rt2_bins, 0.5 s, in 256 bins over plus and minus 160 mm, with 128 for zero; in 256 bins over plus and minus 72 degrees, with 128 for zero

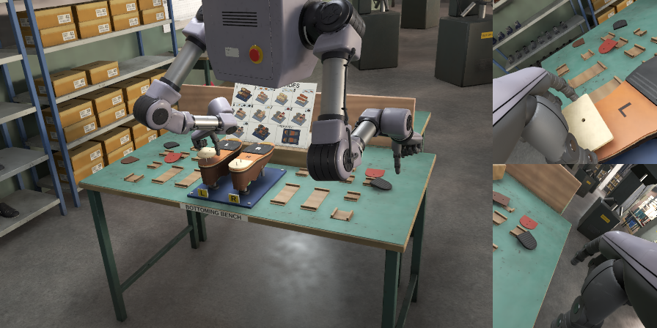R 307 -288 220, 16 0 -99, 97 19 15, 55, tips 15 -2 125, 25 94 126, 5 44 74, -11 40 66, -27 38 59. L 115 413 168, 14 4 -99, 22 -98 -1, 51, tips 15 -1 124, 25 -91 125, 5 -44 68, -12 -41 61, -27 -39 55. Base. Camera -995 -871 837, 66 64 -40, 67 -74 -7

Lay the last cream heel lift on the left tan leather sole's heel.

0 128 128 128 128 128 128 109 128 128 128 128 128 128 128 128 128 128 128 128 128 128 128 128 127 123 128 133 129 159 128 128 128 128 128 128 128 128 128 128 128 128 128 128 128 128 128 128
